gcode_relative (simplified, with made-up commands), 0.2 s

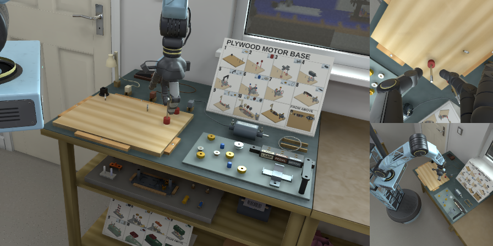R 565 271 87, 0 2 -100, 2 100 2, 39, tips 0 -33 176, 30 122 159, 0 30 178, -30 124 157. Base. Camera 207 -774 615, 33 81 -48, 94 -33 8

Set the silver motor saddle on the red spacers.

G91 G1 X5.2 Y-6.8 Z41.5 A-0.3 B0.0 C1.0 S39.2
